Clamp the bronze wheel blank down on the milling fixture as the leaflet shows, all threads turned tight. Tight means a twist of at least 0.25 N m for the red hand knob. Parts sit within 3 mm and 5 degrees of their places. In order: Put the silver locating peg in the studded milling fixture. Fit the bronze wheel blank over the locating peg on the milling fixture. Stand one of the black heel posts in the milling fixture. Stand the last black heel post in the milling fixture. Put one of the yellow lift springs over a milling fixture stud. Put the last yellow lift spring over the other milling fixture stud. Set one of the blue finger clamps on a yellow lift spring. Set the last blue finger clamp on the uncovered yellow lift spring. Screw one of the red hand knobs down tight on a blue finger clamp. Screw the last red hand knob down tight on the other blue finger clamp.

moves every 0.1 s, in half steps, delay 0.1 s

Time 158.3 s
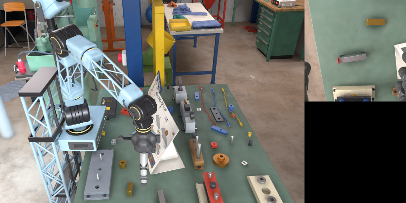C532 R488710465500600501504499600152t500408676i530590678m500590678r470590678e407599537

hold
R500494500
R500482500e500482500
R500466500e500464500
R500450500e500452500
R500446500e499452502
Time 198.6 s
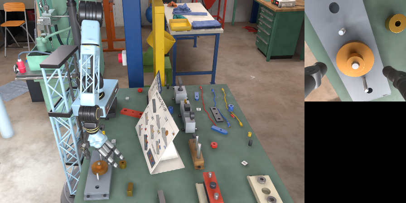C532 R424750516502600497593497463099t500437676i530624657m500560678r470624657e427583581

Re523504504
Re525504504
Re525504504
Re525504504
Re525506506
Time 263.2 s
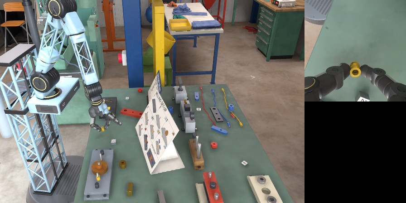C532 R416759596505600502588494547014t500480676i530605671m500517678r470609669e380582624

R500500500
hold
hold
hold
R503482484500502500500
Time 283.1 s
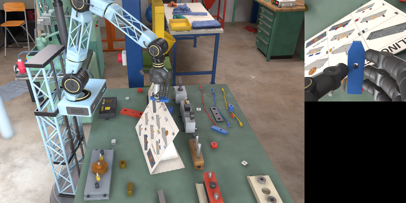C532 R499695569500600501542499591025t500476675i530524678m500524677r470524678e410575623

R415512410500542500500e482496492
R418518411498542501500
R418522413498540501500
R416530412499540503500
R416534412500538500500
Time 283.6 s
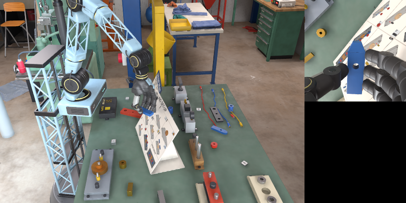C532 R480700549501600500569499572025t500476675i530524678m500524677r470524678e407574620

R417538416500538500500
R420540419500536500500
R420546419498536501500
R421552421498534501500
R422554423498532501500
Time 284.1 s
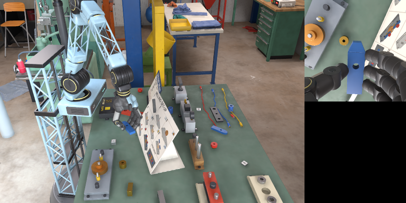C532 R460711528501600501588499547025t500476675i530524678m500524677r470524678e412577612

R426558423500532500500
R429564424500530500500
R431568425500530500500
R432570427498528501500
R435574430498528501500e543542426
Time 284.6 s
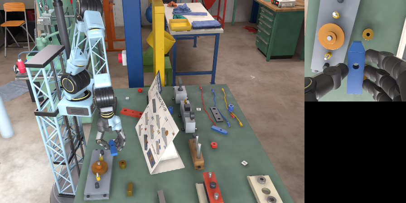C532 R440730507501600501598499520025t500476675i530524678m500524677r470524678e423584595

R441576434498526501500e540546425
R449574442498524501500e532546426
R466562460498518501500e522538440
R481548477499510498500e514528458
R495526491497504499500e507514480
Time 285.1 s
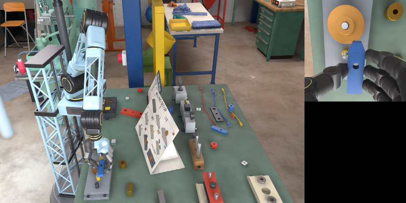C532 R431746496501600501600499504025t500476675i530524678m500524677r470524678e430594579

hold
hold
R501496502500500500500
hold
hold
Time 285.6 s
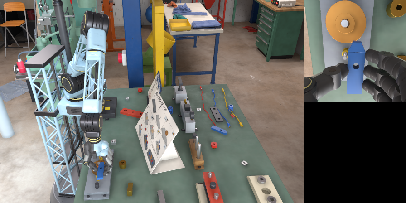C532 R431746496501600500600499504025t500476675i530524678m500524677r470524678e431595578

R488504502500498500500
R477508502
R470512500500498500500
R474510499500496500500
R483510500
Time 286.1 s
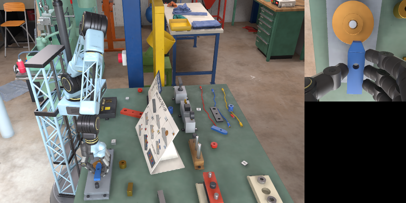C532 R426749497501600501600499506025t500476675i530524678m500524677r470524678e429595576

R492508501
R500508500
R501508502
R500508500
R498508501
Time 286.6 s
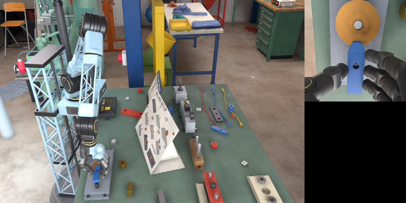C532 R425751497501600501600499506025t500476675i530524678m500524677r470524678e429596574

R500504500
hold
hold
hold
R500510500
R500522500
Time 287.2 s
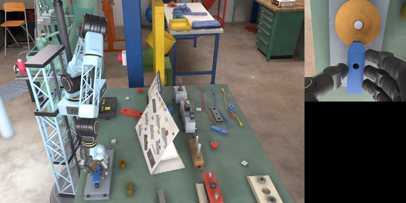C532 R425752496501600501600499506025t500476675i530524678m500524677r470524678e429597573

R500524500
R500514500
hold
hold
hold
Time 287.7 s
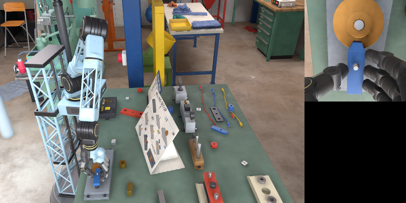C532 R425756496501600501600499506025t500476675i530524678m500524677r470524678e430599571

Rt500506498i500496499m500497499r500496499
Rt500501500i500499500m500499500r500499500
R500494500t500499500i500501500m500501500r500501500
R500490500
R499470503t500499500i500501500m500501500r500501500
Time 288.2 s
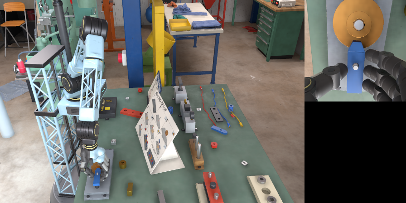C532 R425755496501600501600499506027t500475675i530525678m500525678r470525678e429598571

R504452500500502500500t500499500i500502500m500502500r500502500
R531438486500508500500t500493500i500505500m500506500r500506500e511486536
R562442472500516500500t500493500i500505500r500505500
R593454463500522500500t500494500i500504500m500504500
R606464463501526502500
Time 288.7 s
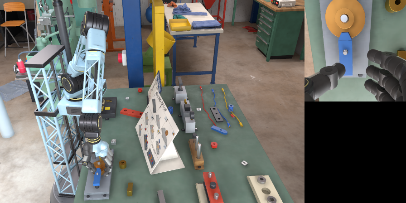C532 R436743492501600500600499497039t500469676i530530678m500531678r470530678e433596578

R613470464500526500500
R616476467500526500500t500499500e563536508
R615480470500526500500e563540508
R617482475500526500500e560542507
R618484479499528498500e556540507
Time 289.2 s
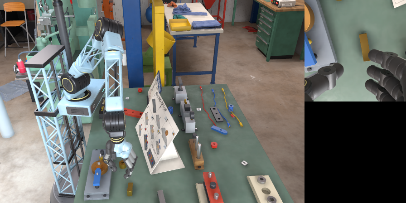C532 R464737484500600501597500474041t500467676i530531678m500531678r470531678e448605580

R618484484499530498500
R621488491499530498500
R620490496500530500500
R620490500500532500500
R619492504499534498500e554550514
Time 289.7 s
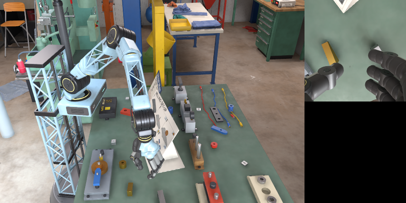C532 R494734482500600501586501449041t500467676i530531678m500531678r470531678e462616582

R620494513499536498500
R618496520499536498500
R617496527499538498500
R616498531499538498500
R615498538499538498500e544552522
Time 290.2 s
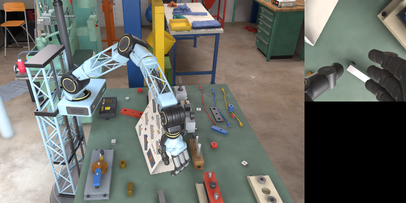C532 R526732488500600500563500422041t500467676i530531678m500531678r470531678e474629586

R612500543500538500500
R607502552500540500500
R605504559499540498500
R599506565499540498500
R598506572499540498500
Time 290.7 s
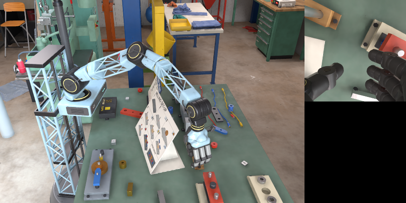C532 R550733500500600500536500407041t500467676i530531678m500531678r470531678e483641592

R593508576499538498500
R588510582499538498500e530536540
R582510587499538498500e529534544
R577512593502538499500e524532547
R573512597502536499500e519526546
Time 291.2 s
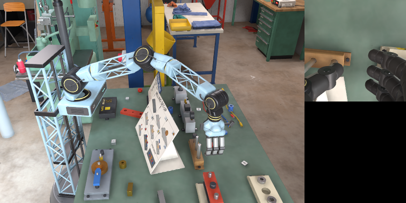C532 R572736521500600499504499400041t500467676i530531678m500531678r470531678e491650602

R566514597500534500500e518524549
R561516601499534498500e519520557
R557514607499534498500e518516559
R552516609500532500500e514516561
R547518608500530500500e512514562
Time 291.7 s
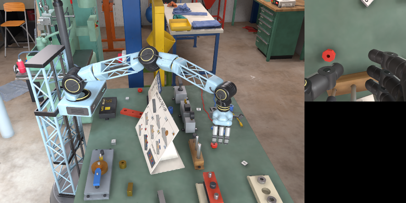C532 R587739547499600499474499403041t500467676i530531678m500531678r470531678e495655616

R541520610502528499500e511514562
R536522613502528499500e506514568
R532522614500528500500
R528524615500526500500
R524526615500526500500
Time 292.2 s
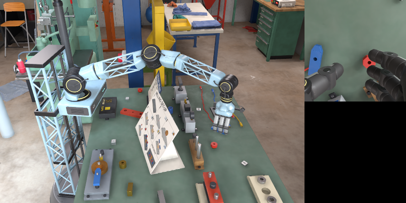C532 R596745575499600499451499413041t500467676i530531678m500531678r470531678e497659632

R519530613500524500500
R516534605499522498500e499512571
R510538595499520498500e500514564
R502542563500516500500e502520544
R502540533e502520523
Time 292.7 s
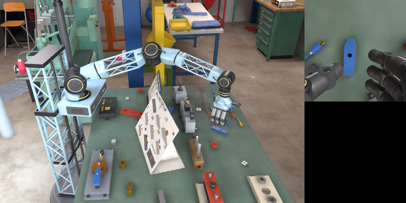C532 R599754599499600498436498423041t500467676i530531678m500531678r470531678e497662648

R501528508502504499500e503514507
hold
hold
hold
hold
R500530500500496500500
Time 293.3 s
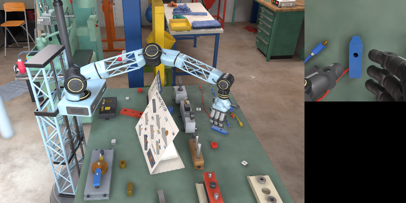C532 R599757600499600499435499424041t500467676i530531678m500531678r470531678e497664649

R502558499500494500500t500501500i500498500m500499500r500498500
R502566499t500505500i500495500m500496500r500495500
R501544497i500495500
R499524498i500495500m500496500r500495500
R500516500t500504500i500495500m500496500r500495500
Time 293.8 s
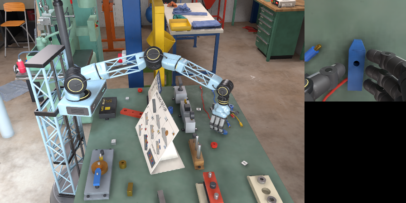C532 R600769600499600499437499423032t500471676i530526678m500527678r470526678e499670648

R500508500t500504500i500495500m500496500r500495500
Rt500504500i500500499m500496500r500501500
Rt500499501i500501500m500496501r500502500
R500502500t500499500m500496501
Rt500505498i500496499m500498499r500496499
Rt500511496i500493498m500496497r500492498
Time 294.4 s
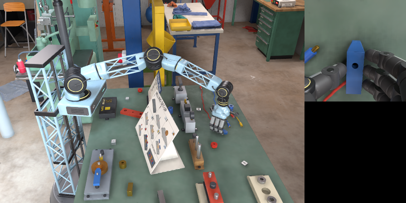C532 R600770600500600499437499423027t500473676i530524678m500523679r470525678e499670648

Rt500516495i500491498m500494497r500490498
R500500500r500492498
R500496500
R500492500t500513496
R500476500
R499460498
R499450498
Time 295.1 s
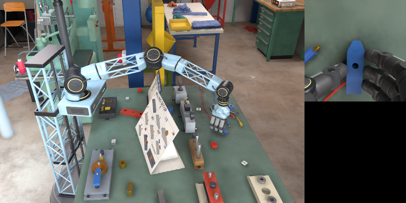C532 R600767600499600499437499423025t500475675i530523678m500523678r470523678e498668648

R499456498
R500470500
hold
hold
hold
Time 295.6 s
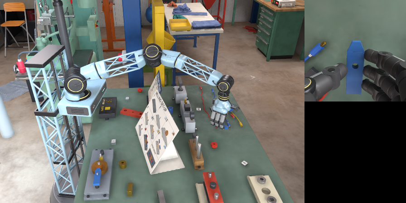C532 R600760600499600499437499423025t500475675i530523678m500523678r470523678e498665648

R487478499500502500500e495488515
R471454498500504500500
R454428496500506500500
R440414493500508500500
R429408486498510501500
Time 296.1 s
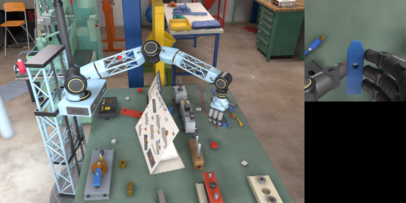C532 R592749599500600499434499425025t500475675i530523678m500523678r470523678e493653654

R424406486499510503500
R421404483501510502500e454418532
R419408479501510502500
R417410478501512502500
R417412478499512503500
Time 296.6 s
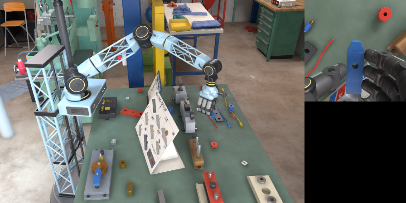C532 R574729595500600499428500431025t500475675i530523678m500523678r470523678e481632662

R415414472499512503500
R412416471499514503500
R408422466499514503500e447440511
R408428464501514502500e449444511
R404434459501514502500
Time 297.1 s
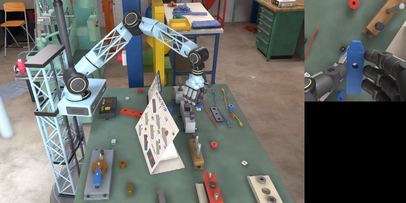C532 R553709588500600499420499439025t500475675i530523678m500523678r470523678e467615665

R403438457499516503500
R398446455498516501500
R397456453498516501500
R393466448501516502500e456462495
R392478446501516502500
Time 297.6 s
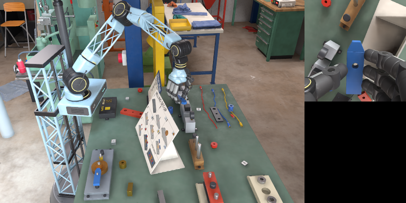C532 R528696578500600499413500450025t500475675i530523678m500523678r470523678e454602665

R392490446499516503500
R391500449499516503500
R390512447499518503500
R393524448501516502500e482482487
R394532452499516503500
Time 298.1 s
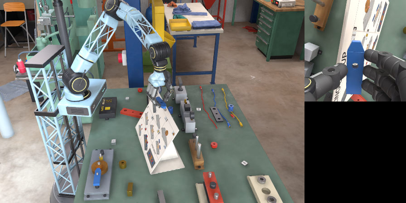C532 R499697563500600499406500465025t500475675i530523678m500523678r470523678e446595661

R395540454498516501500
R398548457498514501500
R399552459500514500500
R402556462501514502500
R404562466499514503500
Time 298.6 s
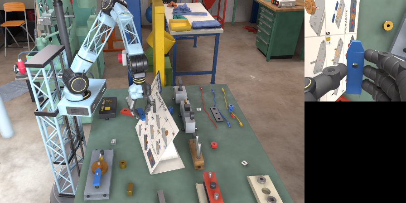C532 R476708554500600499403500476025t500475675i530523678m500523678r470523678e444592654

R407566469499512503500
R408568471498512501500e515504456
R407568473498512501500e517504449
R407570475498512501500e517504442
R409572479498510501500e514504435
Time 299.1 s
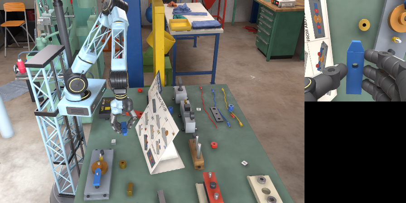C532 R452725546500600499401500486025t500475675i530523678m500523678r470523678e447592641

R409574481498510501500
R413570485500510500500
R422562491500510500500
R444552493
R467542497
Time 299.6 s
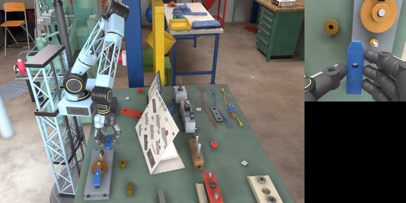C532 R430744542500600499400500495025t500475675i530523678m500523678r470523678e449593623

R487524500499502503500
hold
R500498500500500500500
hold
hold
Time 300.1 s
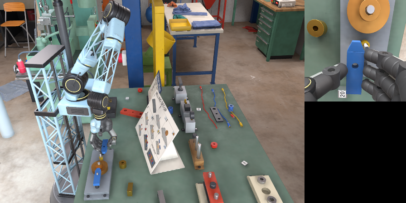C532 R428748542499600499400499495025t500475675i530523678m500523678r470523678e451594619

hold
R491500488
R479502474
R471506464500498500500
R475506469
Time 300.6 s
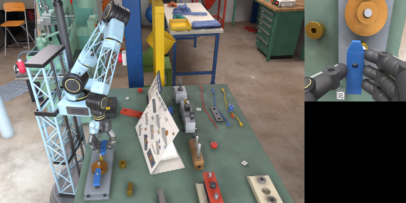C532 R426748539500600499400500495025t500475675i530523678m500523678r470523678e451595614

R484506480
R493506492
R498508501
R501508502
R502508499i500492497
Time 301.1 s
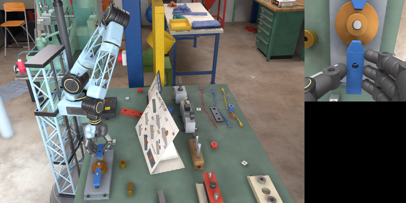C532 R423751536500600499400500494025t500475675i530523678m500523678r470523678e451596610

R499508498
R500504500
hold
R500498500
hold
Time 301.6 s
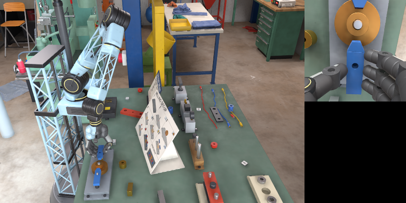C532 R423752536500600499400499494025t500475676i530523678m500523678r470523678e452597609

hold
R500510500
R500522500e518516485
R499524498e518518485
R500514500e510510492
R500504500e500502496
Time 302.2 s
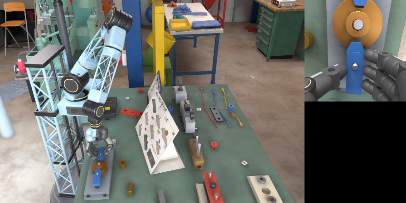C532 R423756536499600499400499494025t500475676i530523678m500523678r470523678e454600606

Re499498498
hold
hold
Rt500509497i500494498m500495499r500494498
Rt500503499i500498499m500498499r500498499
R500494500t500499500i500501500m500501500r500501500
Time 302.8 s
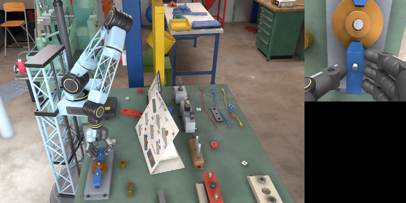C532 R423756535500600499400499494026t500474676i530523678m500523678r470523678e455600606

R500492500
R500482500i500501500m500501500r500501500
R500474500t500499500i500501500m500501500r500501500
R500468500t500497500i500504500m500504500r500504500
R498472501t500494500i500507500m500506500r500507500
